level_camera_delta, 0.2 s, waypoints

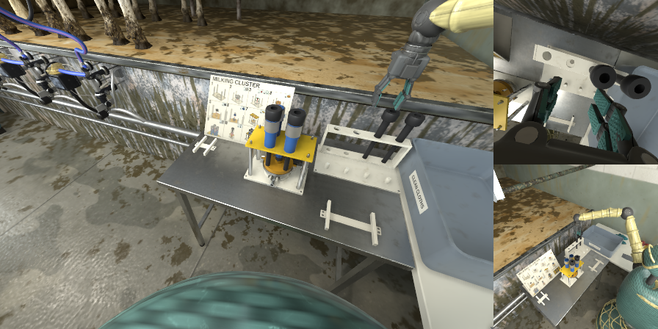R 488 315 619, 0 100 0, 94 0 -35, 59. Camera 623, 0 71 70, 100 0 0

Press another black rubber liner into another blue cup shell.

R542513514500500499500
